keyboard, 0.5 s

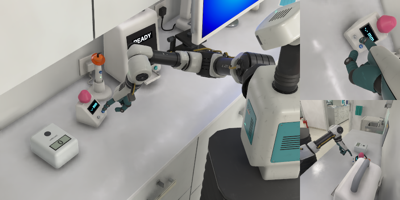R -25 1229 1382, 35 93 14, -92 31 24, 0, tips 38 83 86, 27 144 96, 6 40 64, -10 38 58, -20 34 58. Camera 2140, 2 65 76, 100 -4 0

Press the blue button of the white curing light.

> r2 w28 i7 e13 j7 little -1 2 -2
